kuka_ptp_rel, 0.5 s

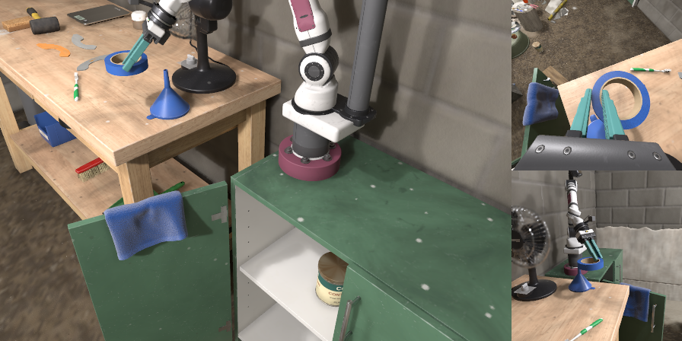R joints 65 16 110 -119 -33 -69, 291 -398 1046, 57 -32 -75, -49 -87 0, 19. Camera 816 633 1540, -55 -57 -60, -73 69 1

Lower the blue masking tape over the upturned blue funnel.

PTP_REL {A1 5.98, A2 -12.92, A3 14.94, A4 3.41, A5 -0.14, A6 -5.27}
GRIP(0.4)
